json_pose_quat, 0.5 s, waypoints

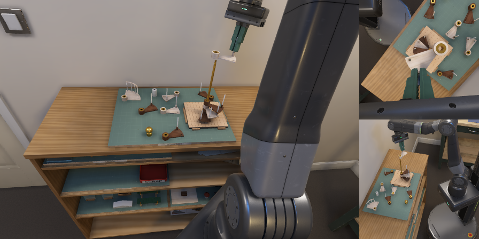R 370 -340 1167, -2 22 -98, 100 8 0, 3. Base. Camera 75 242 1409, 48 -57 -67, -72 -69 7
{"arm": {"position": [0.370, -0.340, 1.167], "rotation": [0.083, -0.674, -0.730, -0.074], "gripper": 0.003}, "base": [0.000, 0.000, 0.000]}

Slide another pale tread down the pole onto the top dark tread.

{"arm": {"position": [0.371, -0.353, 1.156], "rotation": [0.078, -0.674, -0.731, -0.073], "gripper": 0.000}}
